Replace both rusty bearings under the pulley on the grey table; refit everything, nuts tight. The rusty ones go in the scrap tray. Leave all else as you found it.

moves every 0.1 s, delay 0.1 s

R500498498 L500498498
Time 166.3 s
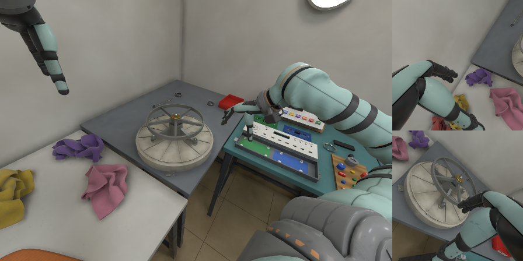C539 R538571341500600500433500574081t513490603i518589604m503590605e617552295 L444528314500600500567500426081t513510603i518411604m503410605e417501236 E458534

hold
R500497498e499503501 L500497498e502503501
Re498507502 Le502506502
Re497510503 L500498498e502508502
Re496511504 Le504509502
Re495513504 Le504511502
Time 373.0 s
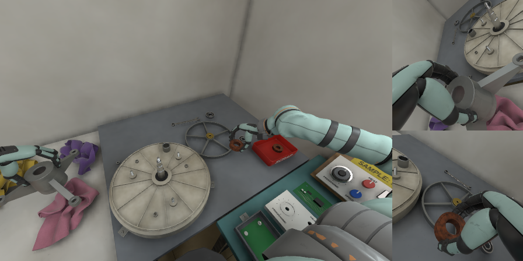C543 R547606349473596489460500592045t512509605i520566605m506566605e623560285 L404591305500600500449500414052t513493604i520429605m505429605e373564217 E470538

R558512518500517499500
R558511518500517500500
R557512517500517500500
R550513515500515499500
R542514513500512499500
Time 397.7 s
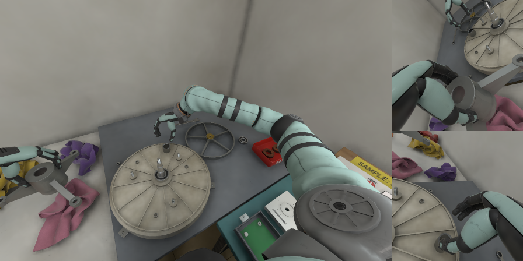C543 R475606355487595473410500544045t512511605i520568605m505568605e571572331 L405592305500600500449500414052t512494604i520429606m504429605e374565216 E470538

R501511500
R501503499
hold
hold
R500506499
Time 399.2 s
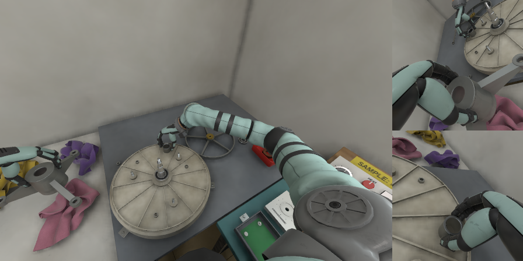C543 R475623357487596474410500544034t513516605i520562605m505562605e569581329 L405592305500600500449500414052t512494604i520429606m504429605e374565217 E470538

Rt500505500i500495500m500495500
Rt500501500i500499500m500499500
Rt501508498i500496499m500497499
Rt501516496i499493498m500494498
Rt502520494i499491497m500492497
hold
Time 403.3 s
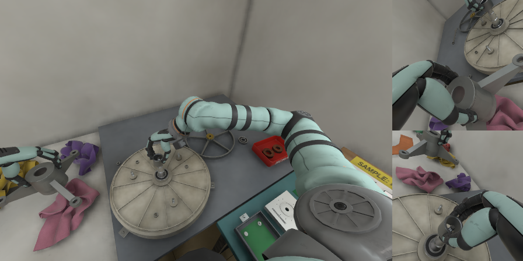C543 R475599324487596474410500544026t514520604i521558605m506558605e575568331 L404592305500600500449500414052t512494604i520429606m504429605e374565217 E470538

R501513499
R501514499 Lt501461490m501519495
R501514499
R501513499
R501513499
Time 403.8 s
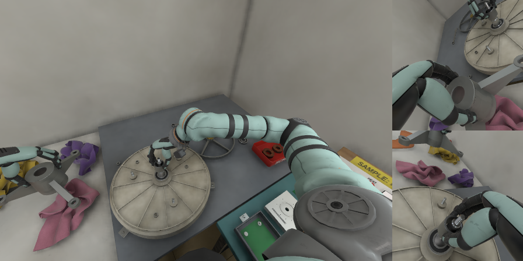C543 R475608324487596474410500543026t514520604i521558605m506558605e576573329 L404592305500600500449500414052t511494604i520429606m505429605e374565217 E470538

R501513499
R501511499
R501508498
R501506498
R500506498 Lt505461490
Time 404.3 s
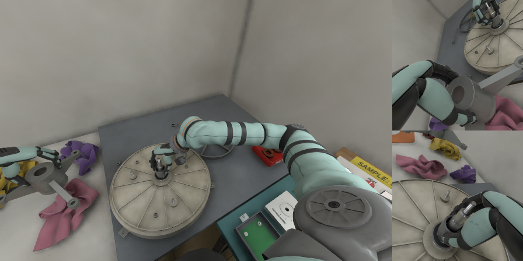C543 R475615324487596474410500544026t514520604i521558605m506558605e576578328 L404592305500600500449500414052t510494604i520429606m505429605e373565217 E470538

hold
hold
hold
R501499499500499500500t501510498i499495499m500495498
Rt501500500i500500501m500499500
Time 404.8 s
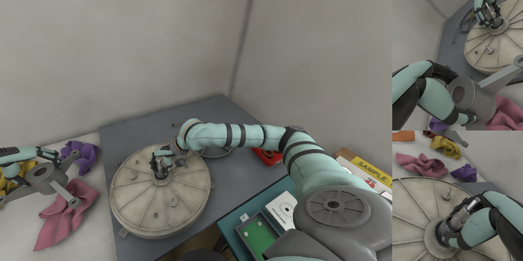C543 R475616324487596474410500543026t514520604i521558605m506558605e576579327 L404592305500600500449500414052t512494604i520429606m505429605e373565217 E470538

Rt500499500i500501500m500501500
Rt500499500i500501500m500502500
Rt500499500i500502499m500502500
Rt500498500i500503500m500503500
Rt500492500i500508500m500508500
R500496499t500498500i499502500m500503500
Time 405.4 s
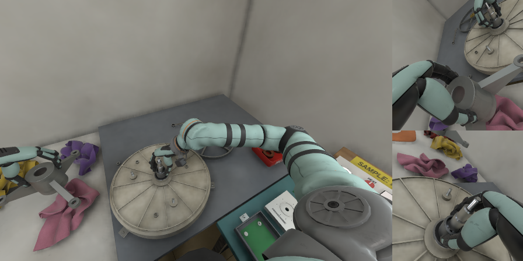C543 R475616324488596474410500543033t513516605i521562605m506561605e576579327 L404592305500600500449500414052t512494604i520429606m505429605e374565217 E470538

R500486499t500495500i499506500m500506500
R501476499t499491500i499509500m500509500 Lt505461490
R501468499i500510500m500510500
R501462499i500506500
R502460500500501500500
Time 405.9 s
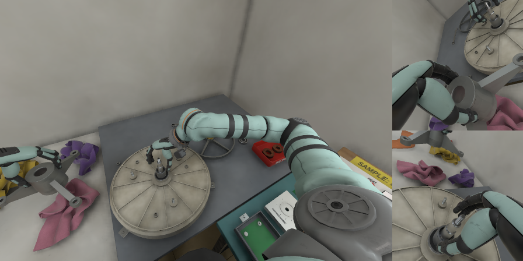C543 R475605324488596474410500543056t512505605i520574605m506574605e576573329 L404592305500600500449500414052t513494604i520429606m505429605e374565217 E470538

R506463502500502500500
R520477511500507501500
R535492521500513501500e535489486
R545504526500517500500e542491480
R550510529500519500500
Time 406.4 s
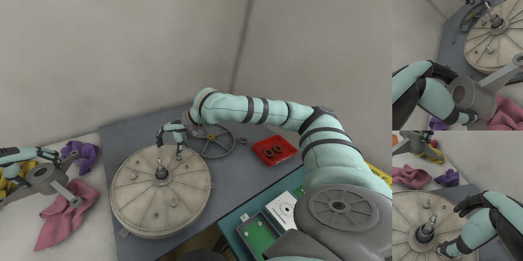C543 R486593332483596476417499556059t512504605i520575605m506575605e584562328 L405592305500600500449500414052t514494604i520429606m505429605e374565217 E470538

R550512531500519500500
R550511531500519499500
R549512530500519499500
R549512530500519500500
R550512530501520500500
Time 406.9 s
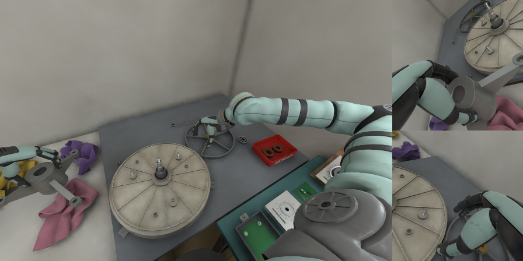C543 R513600349475595483443500582059t512504605i520575605m506575605e605550313 L404592305500600500449500414052t514494604i520429606m505429605e373564217 E470538

R550511530501520499500
R550511530500519499500
R550512530500519499500
R549512530500520499500
R549512530501520500500
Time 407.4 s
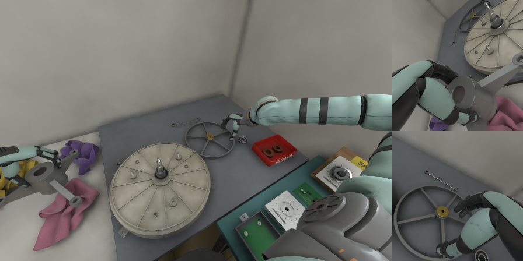C543 R541608367471596493477500597059t512504605i520575605m506575605e611537303 L404592305500600500449500414052t514494604i520429606m505429605e373565217 E470538

R548512530501519500500
R546512528500518499500
R538515522500515499500
R528519516501512499500
R515521509501507500500
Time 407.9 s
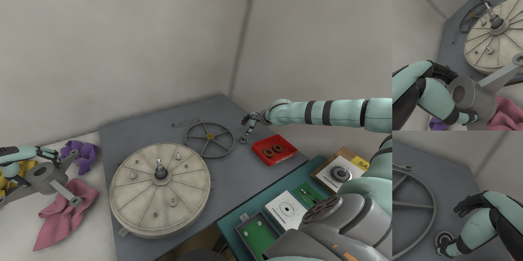C543 R564616382471596503509500600059t512504605i520575605m506575605e612539303 L404592305500600500449500414052t514494604i520429606m505429605e373565217 E470538

R505520503
R500511500
R499502498
hold
hold
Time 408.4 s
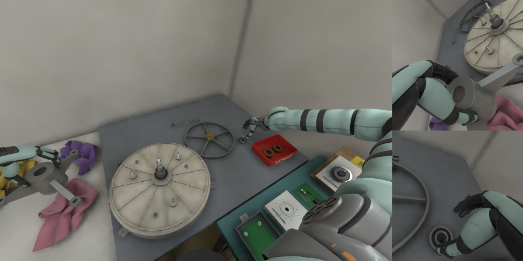C543 R567623384471596504513500599059t512504605i520575605m506575605e612546304 L404592305500600500449500414052t514494604i520429606m505429605e373564217 E470538

hold
Lt502461490
hold
R499498499
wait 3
R500508499
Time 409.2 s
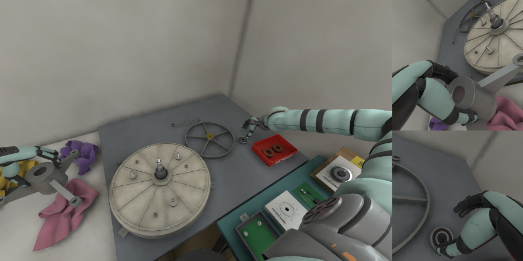C543 R567623384471596504513499599059t512504605i520575605m506575605e612546304 L404592305500600500449500414052t513494604i520429606m505429605e373564217 E470538

R501518499
R501522499
R500522499
R500518499
R500512498t500501500i500498500m500497500
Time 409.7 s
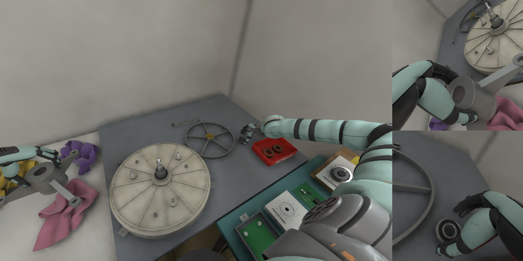C543 R567634385471596504513500599059t512504605i520575605m506575605e612555305 L404592305500600500449500414052t513494604i520429606m505429605e373564217 E470538

R500505498t500504500i500495500m500495500
Rm500495500
Rt500504500i500495500m500495500
Rt500503500i500495500m500495500
Rt500503500i500495500m500495500
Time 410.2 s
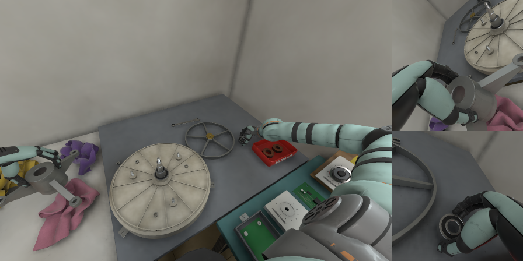C543 R567636385471596505513499599049t512508605i520569605m506571605e612558305 L404592305500600500449500414052t513494604i520429606m505429605e373565217 E470538

Rt500503500i500495500m499495500
Rt500504500i500495500m499495500
Rt500499500i500499500m499495500
R501500498m500495500
Rt501504500i499497500m500499500
Rt501513499i499493499m500496499
Rt501520497i499491498m499493498
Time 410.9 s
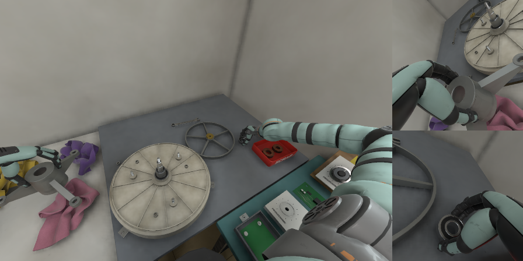C543 R567636385471596505513499599043t513509605i520564606m506565605e612558305 L404592305500600500449500414052t513494604i520429606m505429605e373565217 E470538

Rt501520496i499490498m499492498
Rt501521496i499489498m499490498
Rt501520496
R500498499
R500495499i499489498
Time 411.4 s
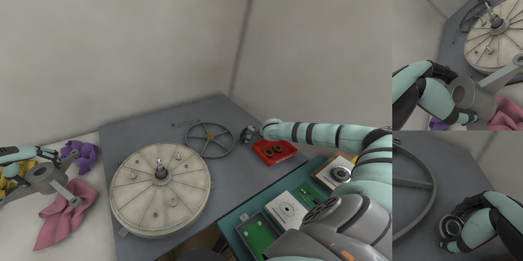C543 R567636385471596505513499599040t513512605i520563605m505565605e612558305 L404592305500600500449500414052t513494604i520429606m505429605e373565217 E470538

R501489498
R501481498
R500476498
R499474498
R500477499
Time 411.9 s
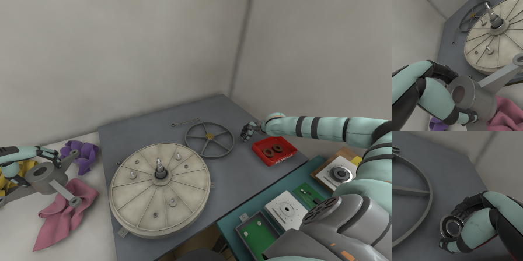C543 R567629384471596504513499599039t513512605i520563605m505565605e612552304 L404592305500600500449500414052t513494604i520429606m505429605e373564217 E470538

R500486499
R500494499
hold
hold
R499487497
R495476495500498500500
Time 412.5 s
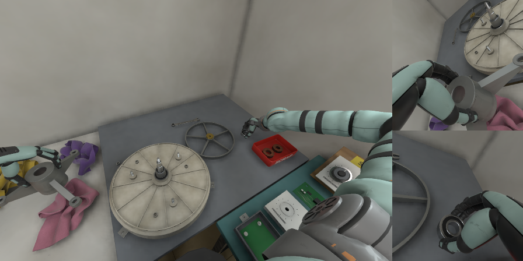C543 R567624384471596504513500599039t513512605i520563605m505565605e612548304 L404592305500600500449500414052t513494604i520429606m505429605e373564217 E470538

R484472488500492500500
R472473481500485500500
R463477475500480500500
R456481470500477500500
R453482468499475500500t500520496
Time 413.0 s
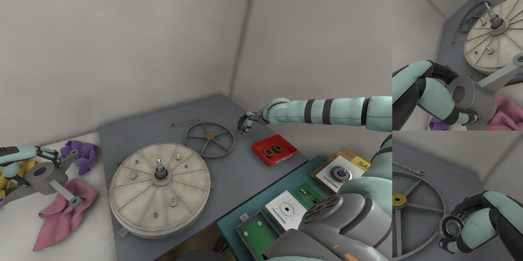C543 R556612377471596499493499600039t513512605i520563605m505565605e612537302 L404592305500600500449500414052t513494604i520429606m505429605e373565217 E470538

R453482468499475500500
R452482468500475501500
R452482468500475501500
R452481468499474501500
R452482468499474501500
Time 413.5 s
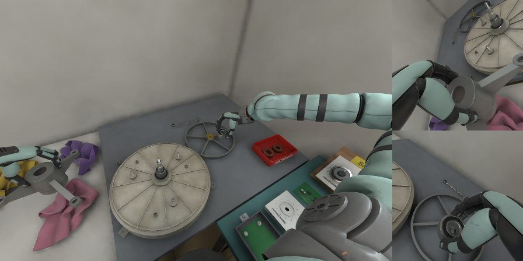C543 R529602360475596486449499586039t512512604i520563605m505565605e610539305 L404592305500600500449500414052t513494604i520429606m505429605e373564217 E470538

R452482468500475500500
R452482468500476500500
R451484468500478501500
R451487468500482501500
R452491467500488501500
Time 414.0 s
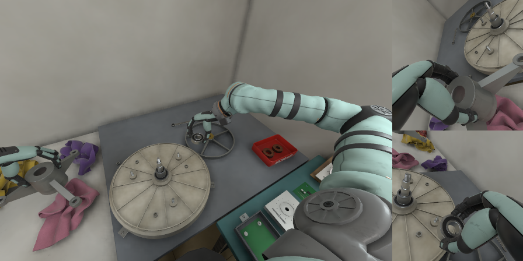C543 R503594343485596476416500554039t512512604i520563605m505565605e600554318 L404592305500600500449500414052t513494604i520429606m505429605e373564217 E470538

R454495468500494501500
R459497471
R466499475
R476503482
R486507489
